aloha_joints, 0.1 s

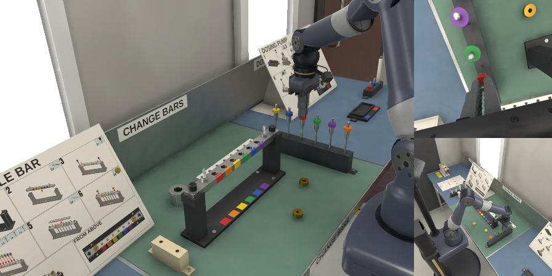R joints 28 31 85 0 63 -28, 458 -212 160, 0 0 -100, 0 100 0, 7. Torso joints 530. Base. Camera -71 863 712, 58 -67 -47, -77 -63 -6
[0.488, 0.545, 1.491, -0.003, 1.104, -0.487, 0.06, 0.530, 0.000, 0.000, 0.000]

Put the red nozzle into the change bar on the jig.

[0.488, 0.509, 1.456, -0.003, 1.173, -0.488, 0.00, 0.530, 0.000, 0.000, 0.000]
